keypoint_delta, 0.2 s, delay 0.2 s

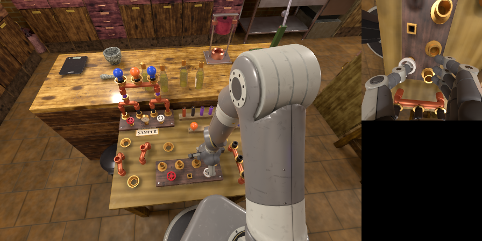R 135 831 304, 1 100 -3, -17 3 98, 56, tips 0 -40 175, 30 39 179, 0 39 178, -30 38 178. Base. Head 32 55. Camera 923, 0 82 57, 100 0 0

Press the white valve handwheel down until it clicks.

R500516498501501502499498511t500500501i500500500m500499500r500499500 B500500500 E499500
